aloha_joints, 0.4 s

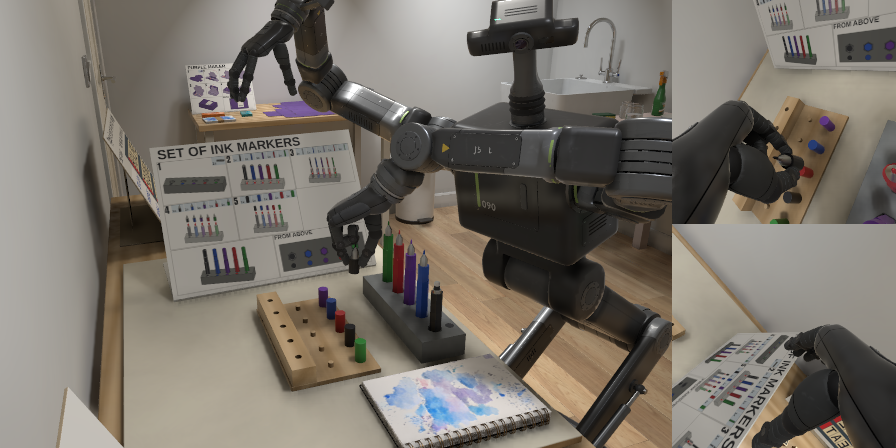R joints 141 62 -74 97 -87 107 -145, 449 -339 372, 0 0 -100, 100 0 0, 96, tips 15 -12 123, 21 106 124, 4 106 125, -13 107 122, -28 104 102. L joints 128 32 -102 109 94 -50 28, 490 -2 143, 1 -1 -100, -61 79 -1, 5, tips 15 -32 124, 17 -59 125, 7 -45 63, -10 -42 56, -22 -41 51. Torso joints 150. Base. Camera 1026 709 536, -54 -77 -35, -81 58 -2
[2.230, 0.551, -1.781, 1.898, 1.642, -0.880, 0.493, 0.05, 0.015, -0.032, 0.124, 0.017, -0.059, 0.125, 0.007, -0.045, 0.063, -0.010, -0.042, 0.056, -0.022, -0.041, 0.051, 2.466, 1.086, -1.295, 1.693, -1.517, 1.870, -2.523, 1.00, 0.015, -0.012, 0.123, 0.021, 0.106, 0.124, 0.004, 0.106, 0.125, -0.013, 0.107, 0.122, -0.028, 0.104, 0.102, 0.150, 0.000, 0.000, 0.000]

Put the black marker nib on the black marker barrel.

[2.419, 0.727, -1.824, 2.112, 1.590, -1.020, 0.844, 0.00, 0.018, -0.047, 0.119, 0.019, -0.045, 0.119, 0.007, -0.045, 0.063, -0.010, -0.043, 0.056, -0.021, -0.041, 0.051, 2.469, 1.084, -1.294, 1.691, -1.517, 1.871, -2.525, 1.00, 0.015, -0.012, 0.123, 0.021, 0.106, 0.124, 0.004, 0.106, 0.125, -0.013, 0.107, 0.122, -0.028, 0.104, 0.102, 0.149, 0.000, 0.000, 0.000]
